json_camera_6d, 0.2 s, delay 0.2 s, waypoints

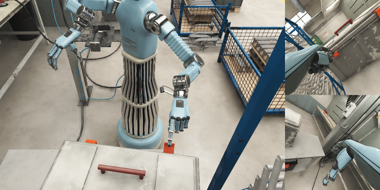R -377 -169 1069, 0 73 68, -70 48 -52, 108, tips 16 23 126, 25 155 127, 7 155 127, -11 156 122, -28 156 103. L 140 171 967, -4 89 46, 14 -45 88, 0, tips 35 -118 86, 32 -167 127, 6 -63 69, -9 -58 64, -21 -58 56. Camera 1012, 0 -74 -68
{"right": {"position": [-0.377, -0.169, 1.069], "rotation": [0.711, 0.478, -0.515, -0.703, 0.482, -0.523], "gripper": 0.108, "thumb": [0.016, 0.023, 0.126], "index": [0.025, 0.155, 0.127], "middle": [0.007, 0.155, 0.127], "ring": [-0.011, 0.156, 0.122], "little": [-0.028, 0.156, 0.103]}, "left": {"position": [0.140, 0.171, 0.967], "rotation": [-0.989, -0.099, 0.111, 0.144, -0.451, 0.881], "gripper": 0.000, "thumb": [0.035, -0.118, 0.086], "index": [0.032, -0.167, 0.127], "middle": [0.006, -0.063, 0.069], "ring": [-0.009, -0.058, 0.064], "little": [-0.021, -0.058, 0.056]}}

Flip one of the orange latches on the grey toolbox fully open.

{"right": {"position": [-0.377, -0.168, 1.069], "rotation": [0.711, 0.478, -0.516, -0.703, 0.481, -0.523], "gripper": 0.108, "thumb": [0.016, 0.023, 0.126], "index": [0.025, 0.155, 0.127], "middle": [0.007, 0.155, 0.127], "ring": [-0.011, 0.156, 0.122], "little": [-0.028, 0.156, 0.103]}, "left": {"position": [0.142, 0.186, 0.995], "rotation": [-0.988, -0.106, 0.116, 0.152, -0.455, 0.877], "gripper": 0.000, "thumb": [0.035, -0.118, 0.086], "index": [0.032, -0.167, 0.126], "middle": [0.006, -0.062, 0.070], "ring": [-0.009, -0.057, 0.064], "little": [-0.021, -0.058, 0.056]}}
